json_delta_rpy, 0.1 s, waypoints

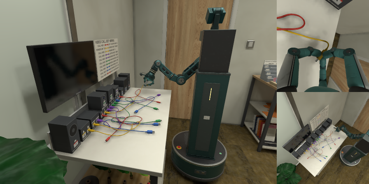R 19 552 63, 34 39 -86, 93 -25 26, 8, tips 0 -14 136, 7 4 133, -13 7 136. Base. Camera -1415 283 535, 91 22 -35, 23 -97 -1

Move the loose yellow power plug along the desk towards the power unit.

{"arm": {"position": {"x": -0.4, "y": -10.9, "z": 9.4}, "rotation": {"roll": 0.2, "pitch": -0.2, "yaw": -18.3}, "grip": 0.00, "thumb": {"thumb_x": 0.0, "thumb_y": 9.0, "thumb_z": -7.0}, "index": {"index_x": -1.0, "index_y": -1.0, "index_z": 1.0}, "middle": {"middle_x": 11.0, "middle_y": -9.0, "middle_z": -10.0}}, "base": {"forward": -0.3, "left": 0.0, "turn_left": 0.0}}
